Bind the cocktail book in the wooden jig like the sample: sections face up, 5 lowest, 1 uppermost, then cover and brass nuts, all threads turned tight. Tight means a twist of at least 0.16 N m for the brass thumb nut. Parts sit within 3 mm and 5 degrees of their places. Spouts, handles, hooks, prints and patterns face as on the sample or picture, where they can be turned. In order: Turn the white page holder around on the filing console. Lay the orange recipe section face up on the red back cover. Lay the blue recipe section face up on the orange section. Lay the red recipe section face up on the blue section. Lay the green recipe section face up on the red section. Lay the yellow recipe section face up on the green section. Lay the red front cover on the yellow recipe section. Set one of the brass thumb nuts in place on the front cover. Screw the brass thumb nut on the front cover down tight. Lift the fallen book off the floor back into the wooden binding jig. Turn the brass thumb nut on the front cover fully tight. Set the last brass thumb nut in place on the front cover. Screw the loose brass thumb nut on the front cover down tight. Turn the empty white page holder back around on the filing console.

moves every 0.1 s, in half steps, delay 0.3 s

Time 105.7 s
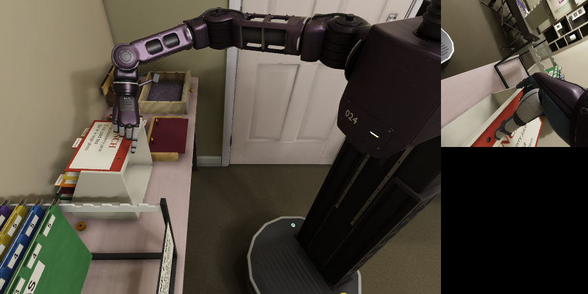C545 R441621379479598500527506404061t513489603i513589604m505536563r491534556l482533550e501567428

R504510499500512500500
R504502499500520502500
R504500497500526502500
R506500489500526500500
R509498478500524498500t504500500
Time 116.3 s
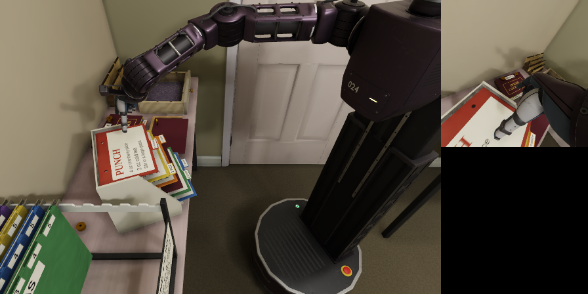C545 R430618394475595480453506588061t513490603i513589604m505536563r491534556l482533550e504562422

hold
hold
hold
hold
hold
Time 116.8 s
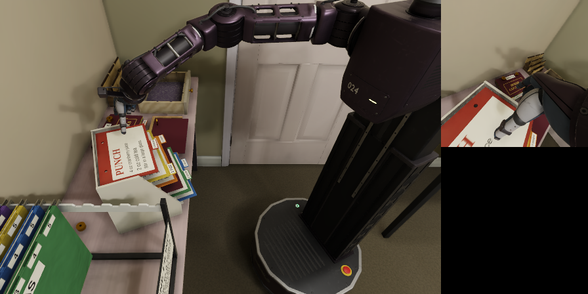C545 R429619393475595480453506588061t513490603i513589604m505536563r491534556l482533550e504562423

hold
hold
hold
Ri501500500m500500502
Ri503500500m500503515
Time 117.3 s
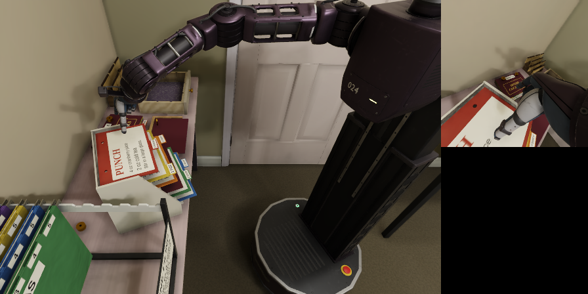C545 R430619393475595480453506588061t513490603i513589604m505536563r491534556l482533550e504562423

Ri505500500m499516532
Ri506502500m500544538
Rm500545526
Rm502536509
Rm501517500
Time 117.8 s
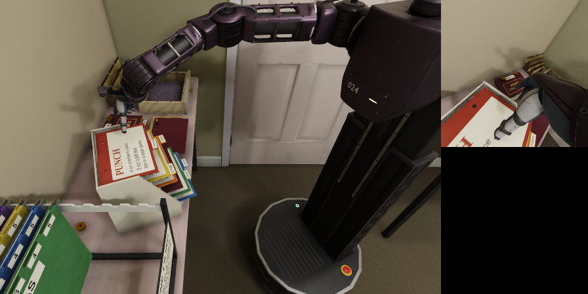C545 R430619393475595480453506588063t513490603i517586605m504544588r491534556l482533550e504562423

hold
Rt500503501i500497501m500497500
R502496500504490499500t500511501i500488501m500488500
R500494502510478496500i500488501m500488500e499486506
R501490504515462493500t499512500i500491499m500489500
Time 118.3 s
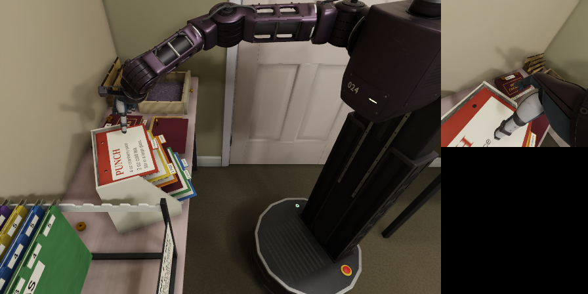C545 R430619393475595480453506588081t513490603i520588605m505589605r491534556l482533550e504562423

R501488506521452493500t499511500i500492499m500488500
R505486505527442492500t500512500i500490500m500488500
R511488504531434491500t500513500i500488500m500488500e504478534
R515488504533430493500t500511500i500488500m500488500e505482542
R518490501533428493500t500510500i500488500m500488500e504484540
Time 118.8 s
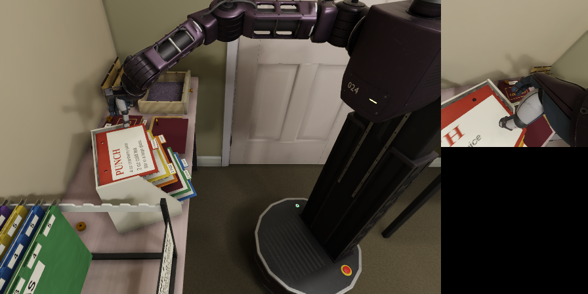C545 R429617394484598486432499573052t512507605i520572605m505570606r491534556l482533550e504559426

R522490500536428494500t500510500i500490500m500494500e504486538
R524492498536430494500t500504500i500494500m500495500e508480535
R528492497536432498500t500504500i500496500
R532492497538432498500t500502499i500498499m500497499r500500499
R534492496539432502500t501510497i499494498m500494498r500500498l500500498
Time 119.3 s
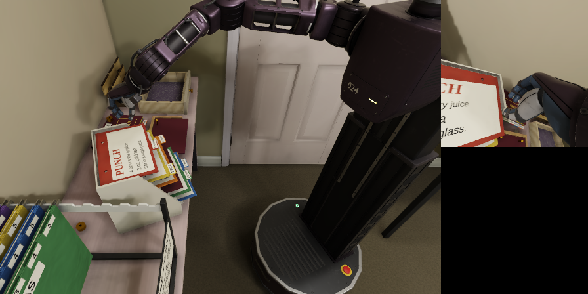C545 R433615396492599508403491522019t512523605i520554606m505554606r491534556l482533550e505555434

R536492496539430502500t500503499i500499499m500498499r500500499l500500499
R538492496539432504500t501507498i500497499m500497498r500500499l500500499
R538492498541432505500t501511497i499495499m500496498r500500498l501500498
R540490496544434509500t501511496m500495498
R540492496544434511500t499493502i501505501m500504502r500500501l500500501e512498535
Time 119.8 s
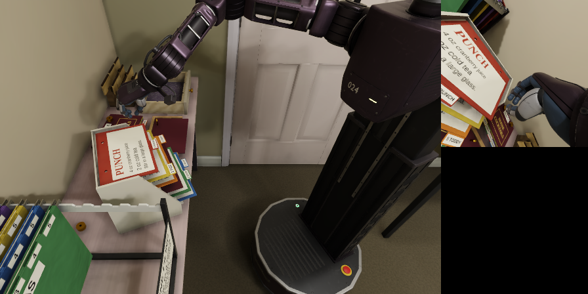C545 R440613396480593531407493464007t513530603i520549604m505549604r492534555l482533549e507551442

R542492495543436513500i501506502
R542496497543438513500t499491503e512510535
R542496497545438515500m500502501e514504534
R542496497547438517500e514510534
R542498495548440519500e513504530
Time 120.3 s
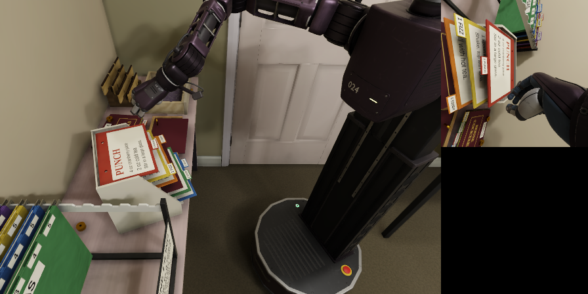C545 R448611396452576543440507420009t513529603i520551605m505550605r492533555l482533549e509549450

R544500497548440519500e513506528
R544504497550442520500e510512523
R544506497550444520500e510514523
R544512497550444520500e509518521
R544516497552444520500e509520521
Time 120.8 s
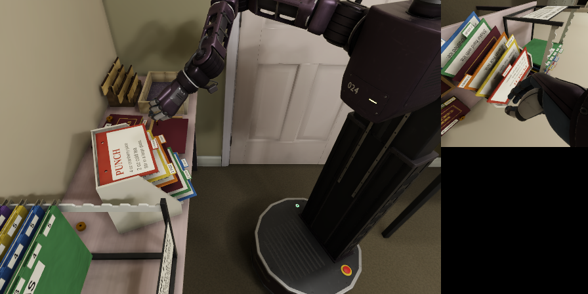C545 R457610395421551536481536408012t512527604i520552606m505551605r492533555l482533550e512550457

R544522499554444522500e509526521
R542528499554446522500e507524517
R542536499554446520500e506524513
R543540501556446517500e504526510
R543552503557446515500e508534511
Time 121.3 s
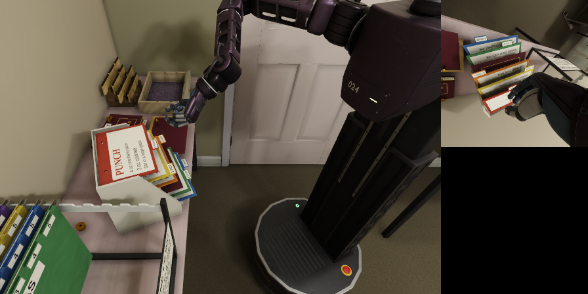C545 R466613394404525510510571430012t512527604i520552606m505551605r492533555l482533550e514555462

R543558505557448515500e508542511
R542564507555450513500e505538505
R540564508550454510500e502532500
R534558507541462505500e499522496
R527548506533470503500e502522498
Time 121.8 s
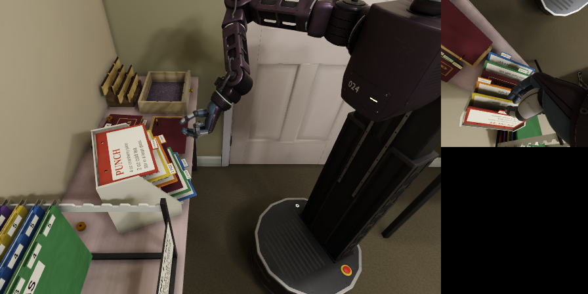C545 R476624394404514476520595476012t512527604i520552606m505551605r492533555l482533550e516562464

R517530505521482503500e502514502
R509514503e502510502
hold
hold
R502498498
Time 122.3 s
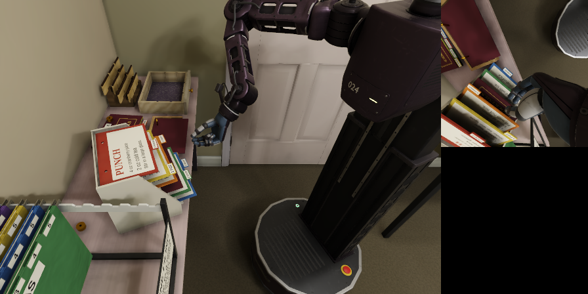C545 R482636395412519457518598508012t512527604i520552606m505551605r492533555l482533550e516568464

hold
hold
R501500496
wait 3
R489506492501500496500
R477512485503500493500
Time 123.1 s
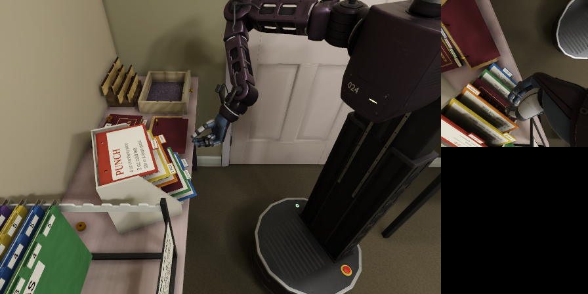C545 R482636394412519457518598508012t512527604i520552606m505551605r492533555l482533550e516569464

R468514479507500491500
R468516479506500489500
R468516479508500487500
R470516481508500485500
R468512481508500485500
R468512481506502487500
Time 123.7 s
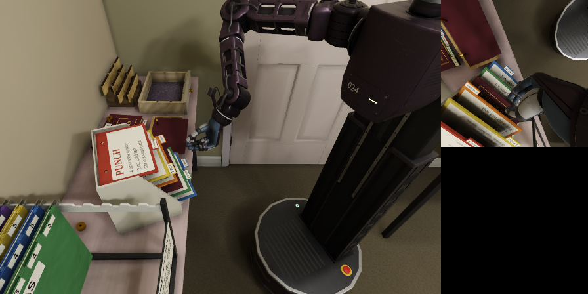C545 R477639391413526457523597511012t512527604i520552606m505551605r492533555l482533550e513568459

R473510484505502491500e493506479
R482508487503500493500e496510487
Re499508496
hold
R502498500
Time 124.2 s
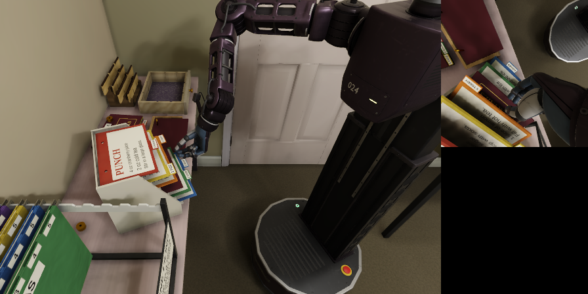C545 R470643387416537460533593516012t512527604i520552606m505551605r492533555l482533550e509566450

hold
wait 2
R491500493
R478502487
R467502483
R465502481
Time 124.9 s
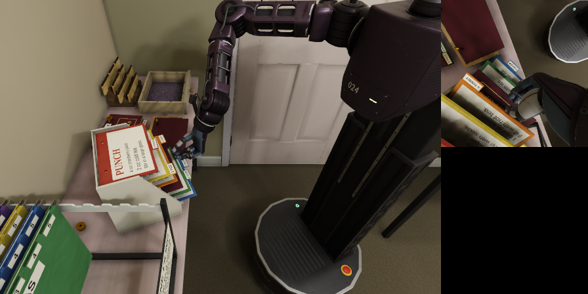C545 R468644386417539459535592517012t512527604i520552606m505551605r492533555l482533550e509567450

R469500483
R475500486
R484498490496500511500
R491496493491500522500t500505500i500494500m500495500
R498496498485500531500
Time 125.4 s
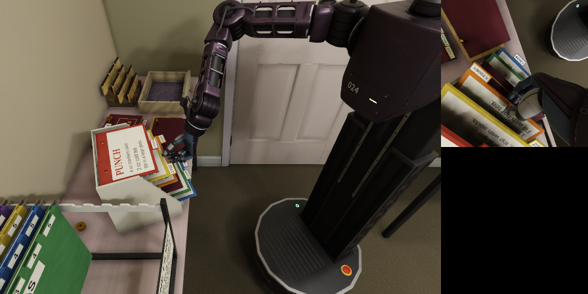C545 R461644383417539459535592517012t512527604i520552606m505551605r492533555l482533550e507567445

R500494500483500535500i500493499m500495500
R504494499483500533500t500504500i500494499m500494500
R506494499486500529500t500501500i500497500m500498500
R511496502491500518500t502518492i498492496m499493495r500500499
R517498505496500511500t505534481i495484492m499486490r500500498l501500498
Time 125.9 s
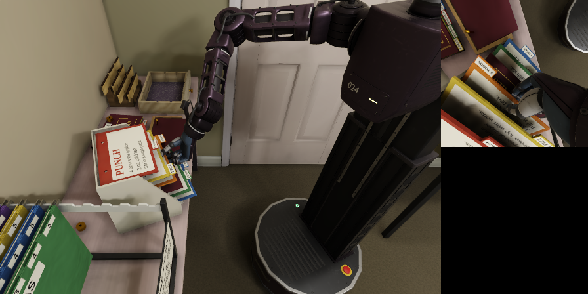C545 R458643382412521457519598509003t512531604i520546606m505547606r492533555l482533550e509573447

R533498513497500507500t508541470i494479487m498480486r500500497
R546498521497500507500t507539471
R564498530497500507500t507539471i493478487r500500498l501500498
R577498534497500509500t507538472m498479486r500500498
R590498540497500509500i494477487r500500498l500500498
